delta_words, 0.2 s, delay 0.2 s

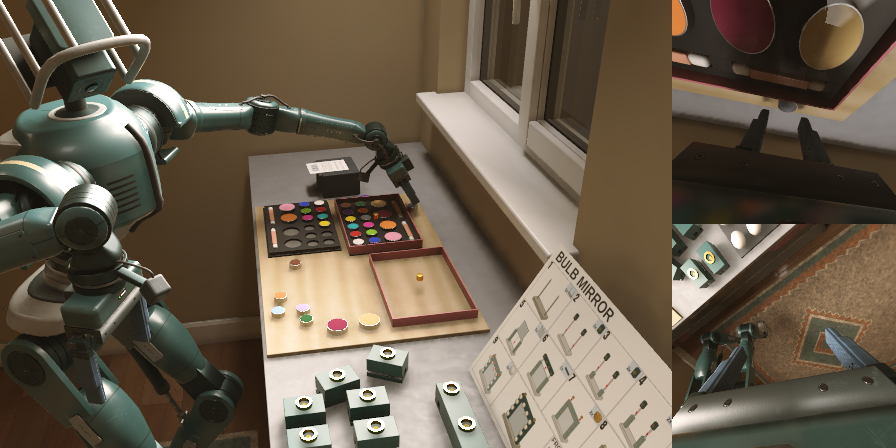R -294 559 681, 0 100 0, -21 0 -98, 110. L 182 825 1674, 49 87 6, -12 0 99, 42. Base. Camera 878, -2 48 88, 100 3 0

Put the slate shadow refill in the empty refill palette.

L down 20 away 2 B500500500
